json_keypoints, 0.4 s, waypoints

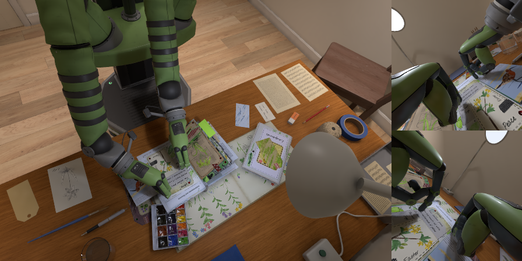R 765 -222 35, 45 22 -86, 73 46 50, 0, tips 22 48 91, 15 42 144, 7 34 81. L 713 -137 40, 50 -9 -86, -84 20 -51, 0, tips 22 -48 92, 15 -42 144, 7 -34 81. Camera 917 -281 734, -37 32 -87, 50 86 10
{"right": {"points": [710.8, -248.5, 138.5, 758.0, -226.6, 29.9, 772.6, -217.4, 39.9], "thumb": [22.2, 47.5, 91.2], "index": [15.1, 41.8, 143.7], "middle": [6.8, 33.6, 80.7]}, "left": {"points": [652.3, -125.5, 143.1, 704.2, -134.6, 34.8, 721.0, -138.5, 45.0], "thumb": [22.4, -48.0, 91.6], "index": [15.2, -41.8, 144.0], "middle": [6.6, -33.7, 80.9]}}

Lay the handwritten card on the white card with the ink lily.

{"right": {"points": [710.8, -248.3, 137.4, 757.9, -226.7, 28.7, 772.5, -217.4, 38.7], "thumb": [22.2, 48.0, 91.0], "index": [15.1, 40.9, 143.8], "middle": [6.8, 33.6, 80.6]}, "left": {"points": [599.8, -125.0, 135.7, 651.5, -133.7, 27.3, 668.3, -137.6, 37.5], "thumb": [22.3, -47.9, 91.5], "index": [15.1, -42.1, 144.2], "middle": [6.5, -33.7, 81.2]}}
